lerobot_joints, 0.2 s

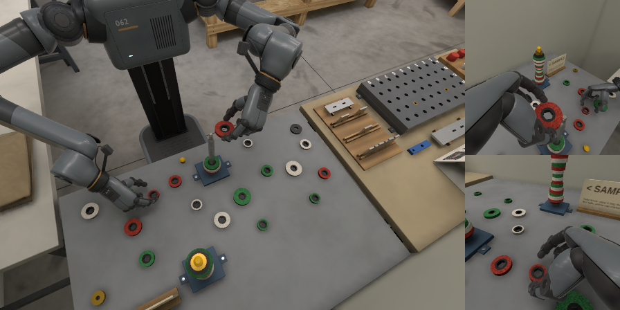R joints 42 85 -64 120 80 -25 51, 536 -190 839, -16 55 -82, 99 14 -10, 28, tips 17 16 124, 26 77 125, 6 44 75, -13 40 67. L joints 50 58 -26 114 89 -72 47, 559 76 1064, -29 -50 -82, -92 38 9, 30, tips 17 -14 124, 26 -77 125, 6 -45 64, -13 -42 58. Torso joints 589. Camera 873 -102 1555, -42 27 -87, 45 89 6
{"right_j1.pos": 42.3, "right_j2.pos": 85.0, "right_j3.pos": -63.8, "right_j4.pos": 120.3, "right_j5.pos": 79.6, "right_j6.pos": -25.2, "right_j7.pos": 51.4, "right_grip.pos": 29, "right_thumb_x.pos": 17.1, "right_thumb_y.pos": 16.1, "right_thumb_z.pos": 123.6, "right_index_x.pos": 26.2, "right_index_y.pos": 76.6, "right_index_z.pos": 124.9, "right_middle_x.pos": 5.6, "right_middle_y.pos": 43.7, "right_middle_z.pos": 75.0, "right_ring_x.pos": -13.1, "right_ring_y.pos": 40.3, "right_ring_z.pos": 67.0, "left_j1.pos": 50.0, "left_j2.pos": 58.4, "left_j3.pos": -25.9, "left_j4.pos": 114.1, "left_j5.pos": 89.2, "left_j6.pos": -72.5, "left_j7.pos": 47.4, "left_grip.pos": 31, "left_thumb_x.pos": 16.6, "left_thumb_y.pos": -14.2, "left_thumb_z.pos": 123.7, "left_index_x.pos": 26.2, "left_index_y.pos": -76.5, "left_index_z.pos": 124.7, "left_middle_x.pos": 5.6, "left_middle_y.pos": -45.1, "left_middle_z.pos": 64.2, "left_ring_x.pos": -13.5, "left_ring_y.pos": -42.1, "left_ring_z.pos": 57.6, "t1.pos": 588.7}

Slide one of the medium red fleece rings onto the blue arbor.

{"right_j1.pos": 42.3, "right_j2.pos": 85.1, "right_j3.pos": -63.8, "right_j4.pos": 120.3, "right_j5.pos": 79.7, "right_j6.pos": -25.2, "right_j7.pos": 51.3, "right_grip.pos": 28, "right_thumb_x.pos": 17.2, "right_thumb_y.pos": 15.9, "right_thumb_z.pos": 123.6, "right_index_x.pos": 26.1, "right_index_y.pos": 76.5, "right_index_z.pos": 124.5, "right_middle_x.pos": 5.6, "right_middle_y.pos": 44.0, "right_middle_z.pos": 75.0, "right_ring_x.pos": -13.1, "right_ring_y.pos": 40.3, "right_ring_z.pos": 67.2, "left_j1.pos": 50.1, "left_j2.pos": 57.9, "left_j3.pos": -26.7, "left_j4.pos": 115.3, "left_j5.pos": 88.0, "left_j6.pos": -72.0, "left_j7.pos": 48.9, "left_grip.pos": 16, "left_thumb_x.pos": 17.3, "left_thumb_y.pos": -22.3, "left_thumb_z.pos": 122.6, "left_index_x.pos": 26.2, "left_index_y.pos": -69.6, "left_index_z.pos": 123.8, "left_middle_x.pos": 5.6, "left_middle_y.pos": -45.1, "left_middle_z.pos": 64.1, "left_ring_x.pos": -13.2, "left_ring_y.pos": -41.3, "left_ring_z.pos": 58.2, "t1.pos": 588.7}
